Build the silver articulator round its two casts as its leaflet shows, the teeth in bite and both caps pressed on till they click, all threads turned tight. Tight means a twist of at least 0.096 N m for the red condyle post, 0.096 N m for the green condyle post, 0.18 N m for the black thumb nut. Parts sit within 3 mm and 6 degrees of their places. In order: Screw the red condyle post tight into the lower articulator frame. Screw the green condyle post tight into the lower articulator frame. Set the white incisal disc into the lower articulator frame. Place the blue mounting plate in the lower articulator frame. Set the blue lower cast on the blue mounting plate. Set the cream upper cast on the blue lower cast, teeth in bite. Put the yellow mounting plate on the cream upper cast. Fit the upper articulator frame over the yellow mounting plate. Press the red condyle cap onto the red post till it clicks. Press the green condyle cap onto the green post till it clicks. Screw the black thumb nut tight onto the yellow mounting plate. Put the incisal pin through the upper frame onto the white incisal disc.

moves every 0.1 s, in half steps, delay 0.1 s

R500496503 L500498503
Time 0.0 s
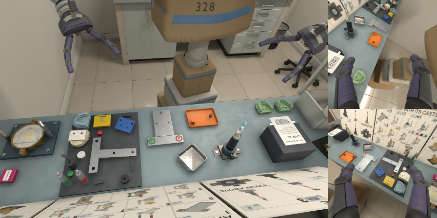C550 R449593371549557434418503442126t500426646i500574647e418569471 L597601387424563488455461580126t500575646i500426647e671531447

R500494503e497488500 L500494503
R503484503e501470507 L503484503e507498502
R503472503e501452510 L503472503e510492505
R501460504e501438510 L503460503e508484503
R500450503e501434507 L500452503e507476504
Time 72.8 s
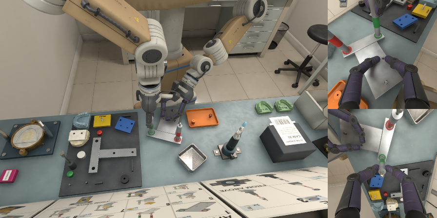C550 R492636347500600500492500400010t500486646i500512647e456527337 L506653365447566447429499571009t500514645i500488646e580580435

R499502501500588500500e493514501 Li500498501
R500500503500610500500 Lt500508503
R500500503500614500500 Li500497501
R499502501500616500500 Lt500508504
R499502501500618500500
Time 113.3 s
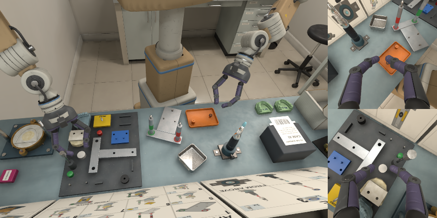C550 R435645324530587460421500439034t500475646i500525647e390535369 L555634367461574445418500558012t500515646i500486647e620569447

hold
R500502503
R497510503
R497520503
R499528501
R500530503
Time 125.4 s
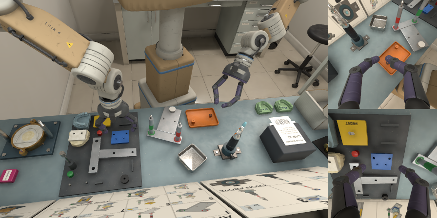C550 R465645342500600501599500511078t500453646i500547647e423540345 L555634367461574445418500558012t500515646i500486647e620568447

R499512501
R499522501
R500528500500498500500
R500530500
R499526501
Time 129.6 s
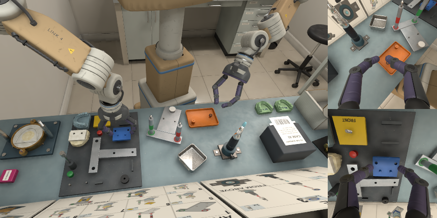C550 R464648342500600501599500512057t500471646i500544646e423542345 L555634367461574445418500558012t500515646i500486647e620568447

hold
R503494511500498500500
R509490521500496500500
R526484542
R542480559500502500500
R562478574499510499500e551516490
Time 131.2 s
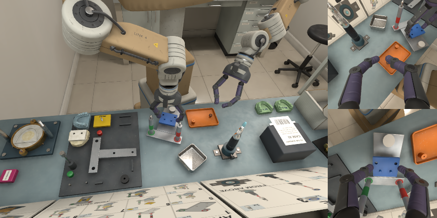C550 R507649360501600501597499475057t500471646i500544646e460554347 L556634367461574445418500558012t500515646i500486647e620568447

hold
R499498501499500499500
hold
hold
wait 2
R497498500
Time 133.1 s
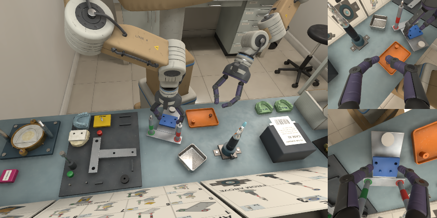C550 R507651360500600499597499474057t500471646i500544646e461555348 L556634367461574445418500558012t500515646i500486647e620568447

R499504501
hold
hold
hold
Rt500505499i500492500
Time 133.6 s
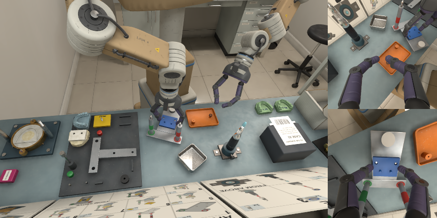C550 R507652360500600499597500474057t500471646i500544646e462555349 L556634367461574445418500558012t500515646i500486647e620568447

Rt500499500i500499500
Rt500498500i500502500
Rt500496500i500504500
Rt500488500i500506500
Rt500487500i500504500
Rt500491500i500499500
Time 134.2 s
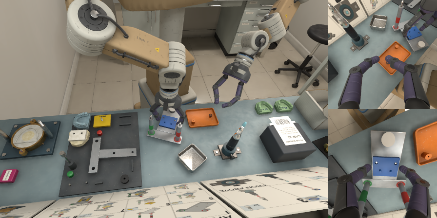C550 R507652360500600499597500474070t500462646i500549647e461555349 L556634367461574445418500558012t500515646i500486647e620568447

Ri500495500
Ri500493500
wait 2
Ri500497500
R499494501i500497500
R499490501i500496500
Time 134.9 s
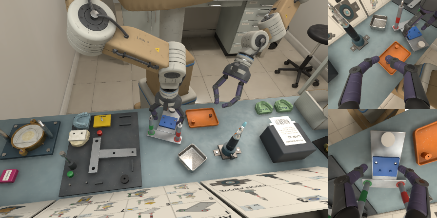C550 R507652360500600499597500474072t500457646i500545647e461555349 L556634367461574445418500558012t500515646i500486647e620568447

R497480503
R496468501
R487456501500496500500t500492500i500507500
R472450502500492500500i500508500
R445452500500482500500i500508500e455466476
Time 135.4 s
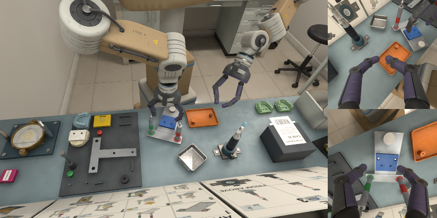C550 R505645360500600499597499476076t500453646i500545647e460553347 L556634367461574445418500558012t500515646i500486647e620568447

R418464498501470501500
R393476497501456501500
R378490500501448501500
R373496499501446501500
R370498499501444501500
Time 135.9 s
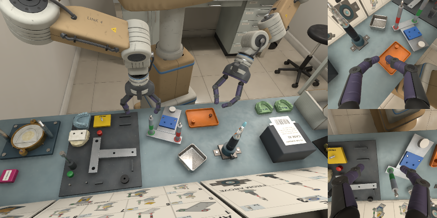C550 R480639359500600499599500510085t500449646i500550647e439545342 L555634367461574445418500558012t500515646i500486647e620569447

R370498499501444501500
R371498498500444500500
R374498498500444500500
R373498499500444500500
R384502500500450500500
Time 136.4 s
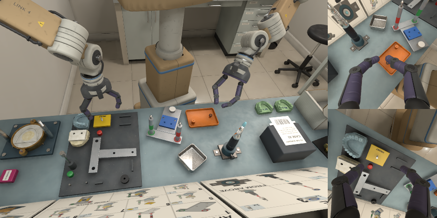C550 R447639358500600500582500557085t500449646i500550647e406536353 L555634367461574445418500558012t500515646i500486647e620568447

R400506499500456500500
R429510501500468500500
R459510500499482501500
R483506502
R494502503500498500500
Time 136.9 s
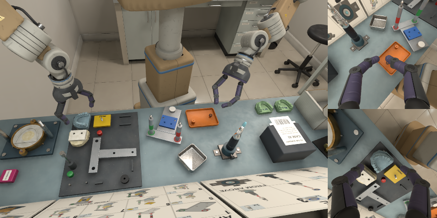C550 R427641357500600500563500578085t500449646i500550647e392529365 L555634367461574445418500558012t500515646i500486647e620568447

hold
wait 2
R501496501
R501498501
R503502503
R503510503
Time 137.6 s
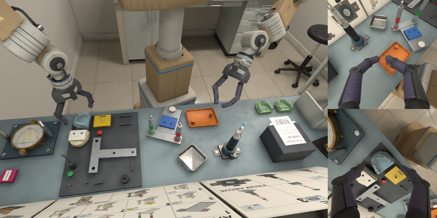C550 R427642357500600500563500578085t500449646i500550647e391529365 L555634367461574445418500558012t500515646i500486647e620568447

R503524503500500503500e518512481
R503534503
R503534500
R501530504
R501520504
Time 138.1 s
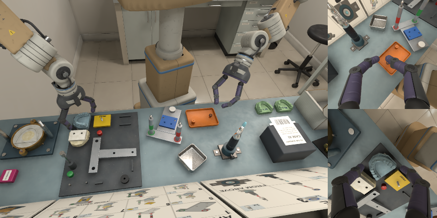C550 R427650357499600501563500578085t500449646i500550647e395533361 L555634367461574445418500558012t500515646i500486647e620568447

R501510504
hold
hold
Rt500507500i500495500
hold
Ri500495500
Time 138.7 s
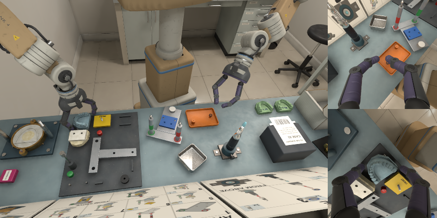C550 R427652357499600500563500578080t500452646i500548647e397535361 L555634367461574445418500558012t500515646i500486647e620568447

Rt500501500i500495500
Ri500495500
Rt500501500i500495500
Rt500502500i500495500
Rt500503500i500495500
Rt500504500i500499500
Rt500505500i500501500
Rt500507499i500488498
Rt500515498i500474495
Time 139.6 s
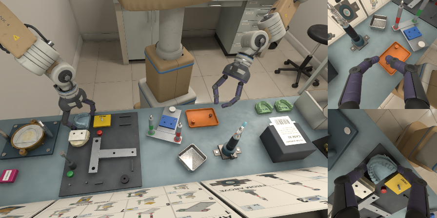C550 R427652357499600500563500578067t500458646i500541647e397535361 L555634367461574445418500558012t500515646i500486647e620568447

Rt500522495i500463490
Ri500466491
Rt500525495i500465490
R501492501t500524495
R501486501
R500478503
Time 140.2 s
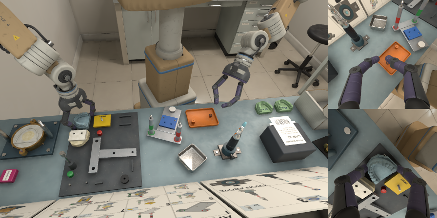C550 R427652357499600500563500578063t500459646i500538646e397535361 L555634367461574445418500558012t500515646i500486647e620568447

R500472503
R501474501
R501482501
hold
R500494503
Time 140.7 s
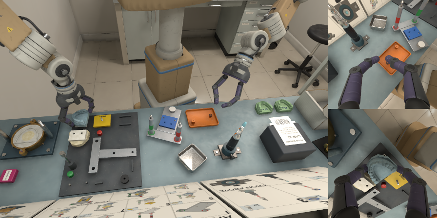C550 R427647357499600500563500578063t500459646i500538646e394532362 L555634367461574445418500558012t500515646i500486647e620568447

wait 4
R503496503
hold
R503496503
hold
hold
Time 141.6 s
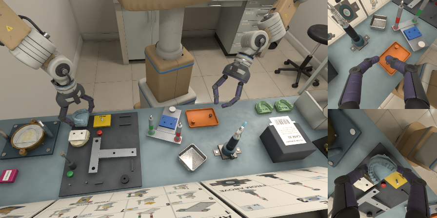C550 R427647357499600500563500578063t500459646i500538646e394532362 L555634367461574445418500558012t500515646i500486647e620568447

R507488507500508497500
R517478515500518492500
R538464522505538487500
R559456530509558486500
R585450532514576492500
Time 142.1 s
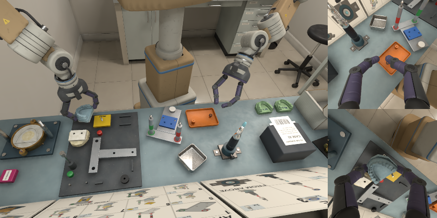C550 R433642360506600502576494564063t500459646i500538646e393530364 L555634367461574445418500558012t500515646i500486647e620568447

R604452534521584496500
R614458530525586504500
R620466524525588506500e590526429
R621480515522588509500
R623494508518590508500
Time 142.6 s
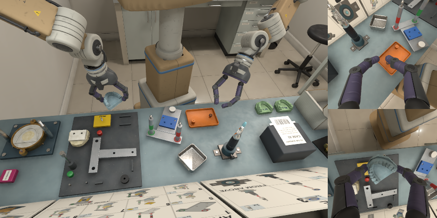C550 R460632368511598514599490493063t500459646i500538646e404534353 L555634367461574445418500558012t500515646i500486647e620568447

R627508501517590506500
R625516495514588506500
R622522489505580511500
R612528482495566518500
R597534477485544522500
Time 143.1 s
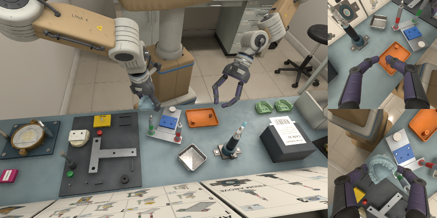C550 R492636366514598514568501426063t500459646i500538646e432544343 L555634367461574445418500558012t500515646i500486647e620569447

R580536474481526524500e644520510
R559532478484512518500e611510516
R539524480488504511500
R520514486
R510508493
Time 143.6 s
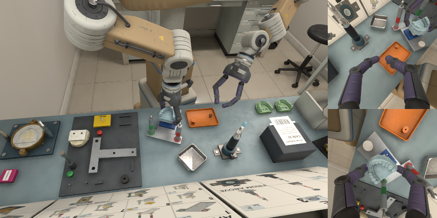C550 R509645359499600502554502416063t500459646i500538646e463550346 L556634367461574445418500558012t500515646i500486647e620568447

R503502497
hold
hold
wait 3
R496498501
hold
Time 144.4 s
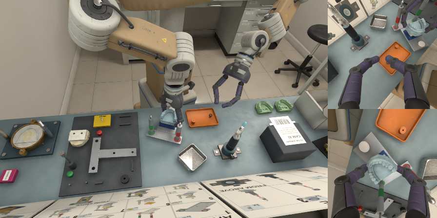C550 R510646358500600501554501416063t500459646i500538646e465550346 L556634367461574445418500558012t500515646i500486647e620568447

hold
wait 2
R499498501
R497502500499502499500
R496504501
R496506501
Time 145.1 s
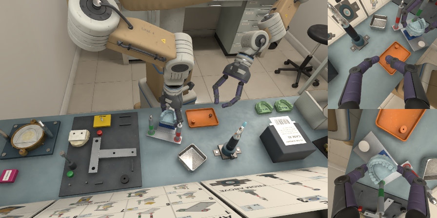C550 R509647358500600501553501415063t500459646i500538646e464550346 L556634367461574445418500558012t500515646i500486647e620568447

R497508500
R499506501
R499504501
hold
hold
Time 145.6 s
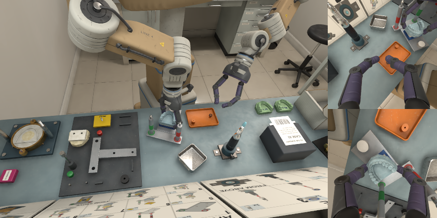C550 R509649358500600500553500415063t500459646i500538646e464552347 L556634367461574445418500558012t500515646i500486647e620568447

R499500501t500518497i500473494
Rt500506499i500490499
Rt500499500i500501500
Rt500497500i500503500
Rt500496500i500505500
Rt500494500i500507500
Rt500496500
Rt500499500i500503500
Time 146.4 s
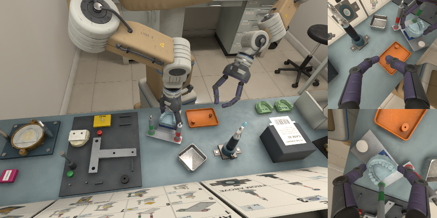C550 R509649358500600500553500415073t500454646i500543646e464552347 L556634367461574445418500558012t500515646i500486647e620568447

R497496503
R499490501
R499482501
R498468504500496497500
R494458508500488494500t500496500i500504500
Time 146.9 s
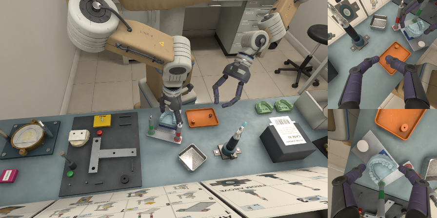C550 R509648358500600500553500415077t500453646i500546646e464551347 L556634367461574445418500558012t500515646i500486647e620568447

R477452514499470490500
R454456519498452486500t500497500
R423464518496432484500
R399474516492418486500e376466488
R384476511488410487500
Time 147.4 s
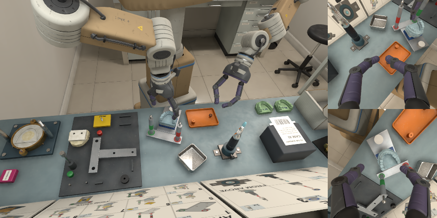C550 R501637361510600500577492437084t500449646i500550646e449546342 L556634367461574445418500558012t500515646i500486647e620568447

R381478508485408487500
R379480509483408488500
R377480509481406488500
R382480507478410491500
R385482504475410491500
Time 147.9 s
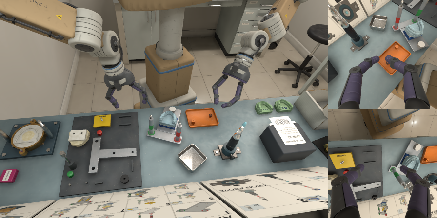C550 R470632363522598499597479515084t500449646i500550646e409535351 L555634367461574445418500558012t500515646i500486647e620568447

R400488493473410498500
R411494482470408506500
R429504471468410516500
R439510464468412522500
R444512462472414526500
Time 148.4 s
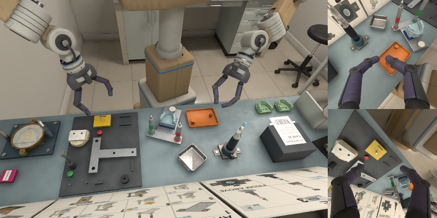C550 R445630360523597494554492583084t500449646i500550646e388525369 L555634367461574445418500558012t500515646i500486647e620568447

R446512460474414528500
R447514459475410532500
R452516460479412533500
R463518461486412535500
R478520463493414537500e532518458
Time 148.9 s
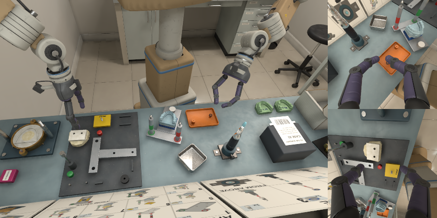C550 R431635348506598484477517596084t500449646i500550646e388525369 L555634367461574445418500558012t500515646i500486647e620568447

R492522466500420535500
R502520468505430531500
R506516480505448523500
R506510489502466514500
R503504497501484507500
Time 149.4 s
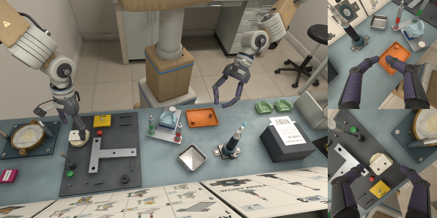C550 R428641339491598483420503560084t500449646i500550646e397530358 L555634367461574445418500558012t500515646i500486647e620569447

hold
R500496503499500501500
hold
hold
hold
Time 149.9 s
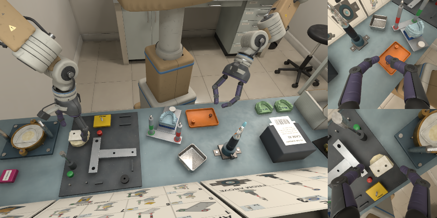C550 R428642338488598482416500554084t500449646i500550646e399531357 L555634367461574445418500558012t500515646i500486647e620569447

hold
R503496503
R504496504
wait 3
R501504504
R501510504
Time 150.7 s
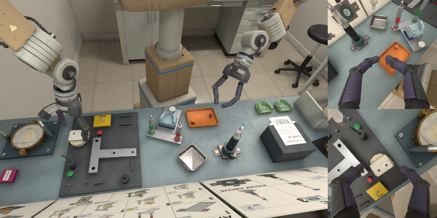C550 R428641339488598482416500555084t500449646i500550646e399531357 L555634367461574445418500558012t500515646i500486647e620569447

R500520503
R501528501500498500500
R503530503
R500526503
R500516503
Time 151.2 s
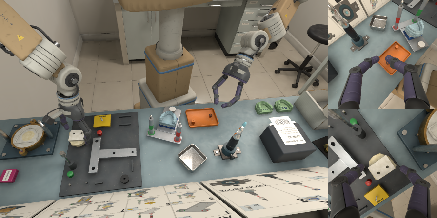C550 R429648339488598483416499554084t500449646i500550646e402535355 L555634367461574445418500558012t500515646i500486647e620569447

R500508503
hold
hold
hold
Rt500507500i500494500
hold
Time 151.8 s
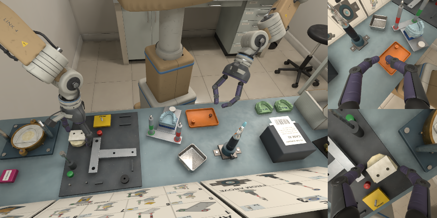C550 R429651339489598483416500554084t500449646i500550646e403536355 L555634367461574445418500558012t500515646i500486647e620569447

hold
Rt500501500i500495500
Ri500495500
Rt500496500i500495500
Rt500496500i500495500
Rt500502500i500497500
Rt500512500i500487499
